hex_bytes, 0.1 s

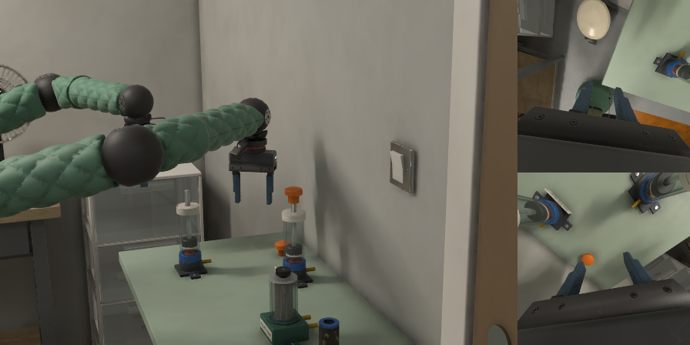R -25 562 1907, -1 100 0, -98 -1 21, 69. L -321 541 2025, 0 100 0, 40 0 -92, 38. Camera 724, -1 25 97, 100 2 0

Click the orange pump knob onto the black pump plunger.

7A07518A48047FE70F5F48027FF802800800801A85
